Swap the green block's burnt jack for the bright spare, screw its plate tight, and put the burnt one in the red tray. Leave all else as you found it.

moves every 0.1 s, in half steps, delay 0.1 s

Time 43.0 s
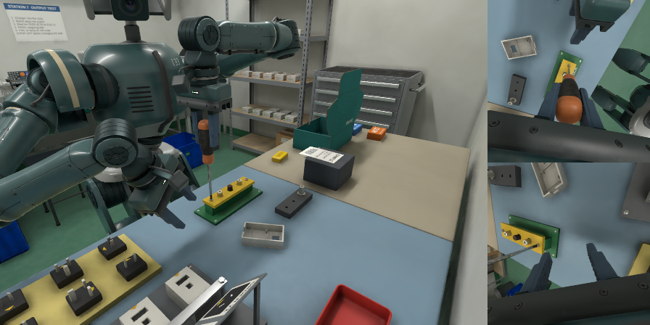C525 R470579365536587535475545414056e382561333 L479551387500600501410500544029e526498445

L499506496498388500500
L499506496498388500500
L499506496498390500500
L501504498498388500500
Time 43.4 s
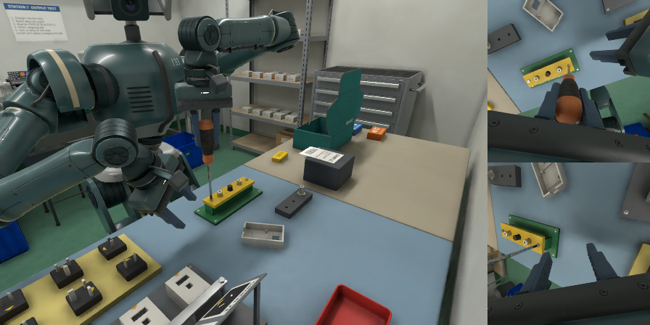C525 R470579365536587535475545414056e381561333 L479551387500600501406501466029e525493446

L501504498498388500500e488468509
L500504498498388499500
L500504498500390498500
L501504498500390500500
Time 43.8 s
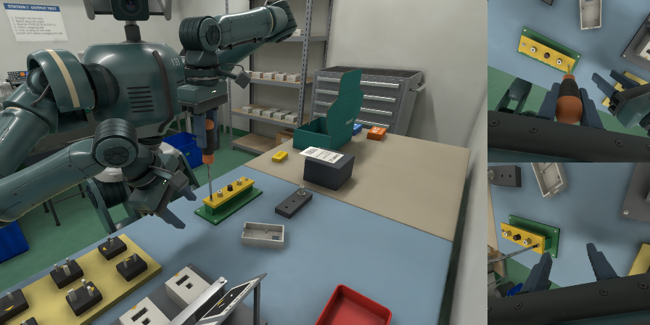C525 R470579365536587535475545414056e381561333 L479551387500600501461501408029e522487447

L501504498498388500500
L500504498500398498500
L500494498500450498500
L500486498498508500500
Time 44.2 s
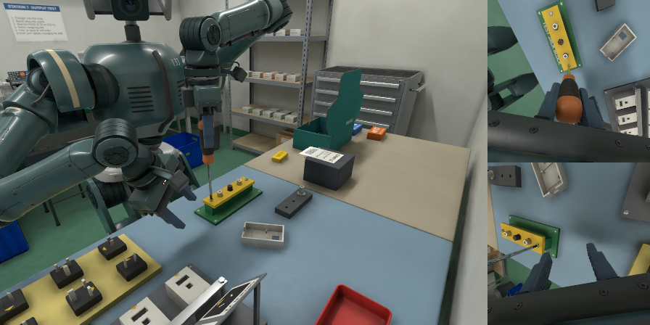C525 R470579365536587535475545414056e381561333 L479551387500600501537501407029e519481449

L501486498498558500500
L500494500498588500500
L500500500500600500500
L500502500500602498500
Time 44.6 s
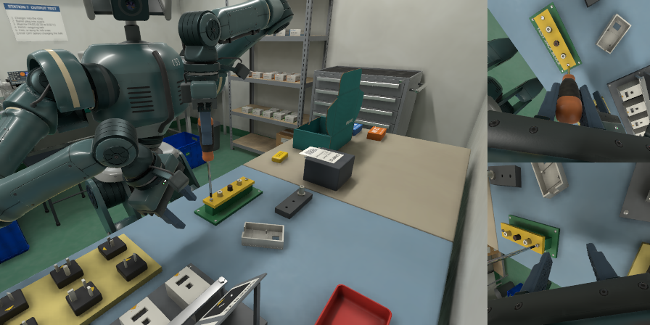C525 R470579365536587535475545414056e381561333 L479549386500600500514500401029e520483449

L500500500498602500500
L500500500498602500500
L500500500500602500500
L500500500500602500500e506520492
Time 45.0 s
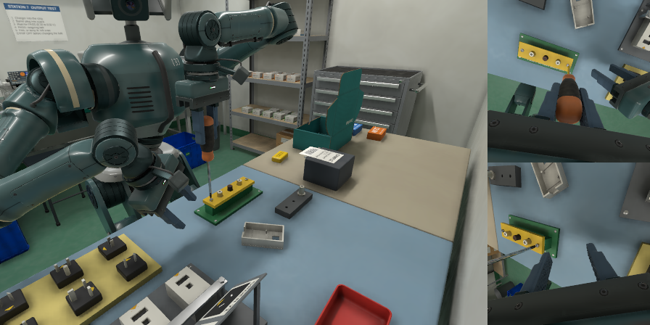C525 R470579365536587535475545414056e381561333 L479549386500600500434500425029e524490447

L500500500500604500500
L500500500498604500500
L498500500498602500500
L500500500500602500500
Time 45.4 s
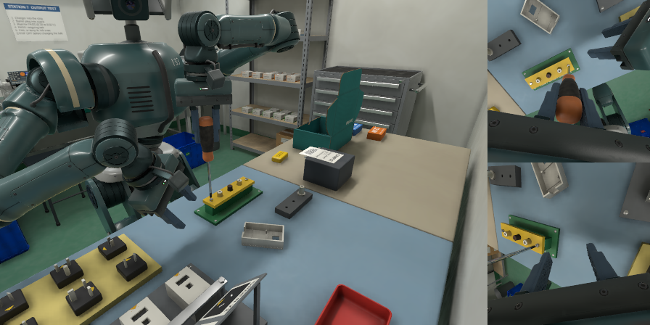C525 R470579365536587535475545414056e381561333 L479549386500600500402500482029e526495446

L500500500500602500500
L500500500498604500500
L499500502498604500500e503516497
L500500502500602500500
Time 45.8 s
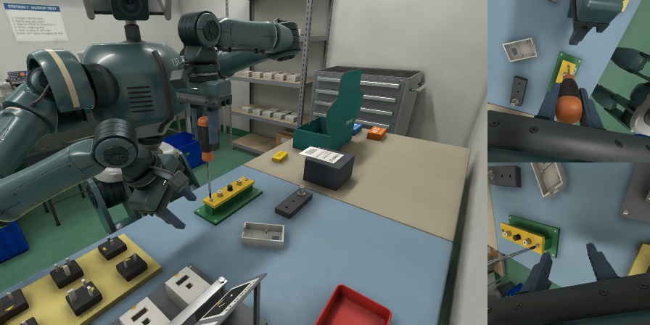C525 R470579365536587535475545415056e381561333 L479549386500600500423500564029e527500444

L500500500500602500500
L500500500500602500500
L500500502498604500500
L500502502498604500500
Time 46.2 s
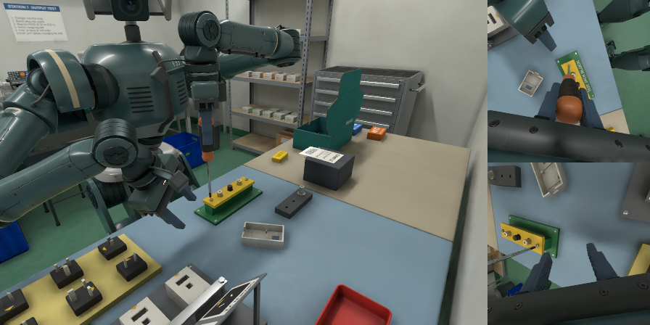C525 R470579364536587535475545415056e382561333 L479549386500600500488500599029e527504443

L500502500500602500500e501512496
L500500500500602500500
L500500500500604500500e500498502
L500502500500598500500e499486504
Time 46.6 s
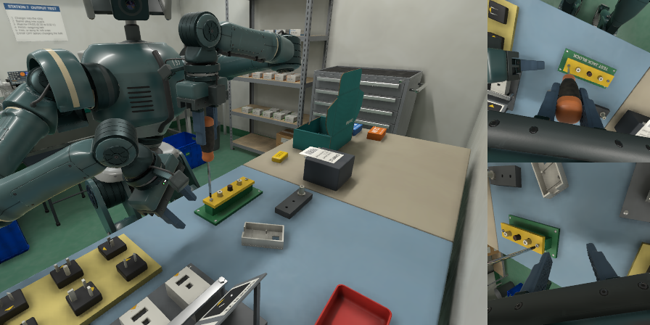C525 R470579365536587535475545414056e381561333 L479549386500600500561500579029e528507442

L500502500498574500500
L500502500498546500500
L500508500500522500500
L500512500
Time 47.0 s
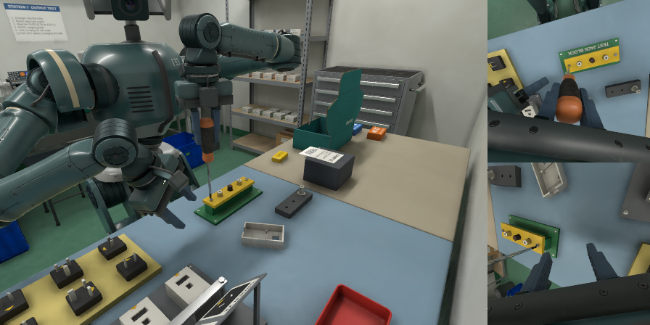C525 R470579365536587535475545414056e381561333 L479550387500600500594500535029e528507443

L500510500
hold
hold
L500506500500454500500
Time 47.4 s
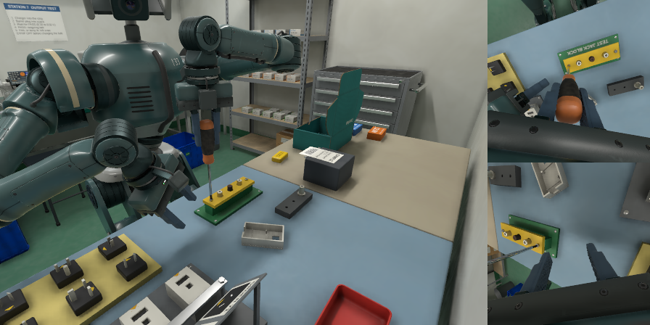C525 R470579365536587535475545414056e381561333 L479551386500600500595500532029e528507443

L500506500500410500500
L500506500500392500500
L500506498500388502500
L500506498500388502500
